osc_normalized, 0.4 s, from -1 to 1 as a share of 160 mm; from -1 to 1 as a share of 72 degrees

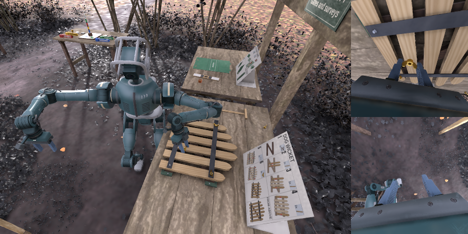R 426 -448 141, 0 0 -100, -1 -100 0, 64. L 396 312 108, 21 31 -93, -81 58 0, 37. Base. Camera 1003 230 922, -73 3 -68, 2 100 2

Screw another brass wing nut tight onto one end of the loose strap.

[0.000, 0.000, 0.000, 0.000, 0.000, 0.000, -0.17, 0.347, -0.461, -0.057, 0.003, -0.002, -0.101, 1.00, 0.000, 0.000, 0.000]
